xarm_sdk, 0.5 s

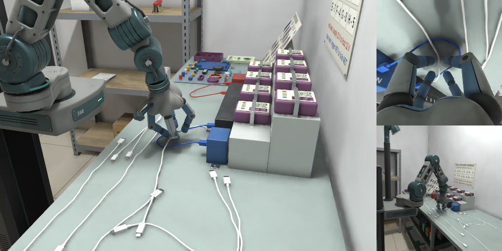R 456 33 838, 14 32 -94, -38 89 25, 34, tips 0 -27 158, 26 0 157, 0 27 157, -27 0 158. Base. Camera 743 -795 1276, -26 86 -44, 96 28 -1
arm.set_servo_cartesian([456.4, 33.1, 838.1, 165.3, 14.2, -160.4])
arm.set_gripper_position(182)
arm.move_thumb(0.0, -26.6, 157.6)
arm.move_index(26.2, 0.0, 157.4)
arm.move_middle(0.0, 26.7, 157.4)
arm.move_ring(-26.7, 0.0, 157.5)
base.move(0.0, 0.0, 0.0)

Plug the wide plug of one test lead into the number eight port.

arm.set_servo_cartesian([456.1, 32.9, 828.9, 165.4, 14.2, -160.4])
arm.move_thumb(0.0, -26.6, 157.7)
arm.move_index(26.7, 0.0, 157.5)
arm.move_middle(0.0, 26.6, 157.5)
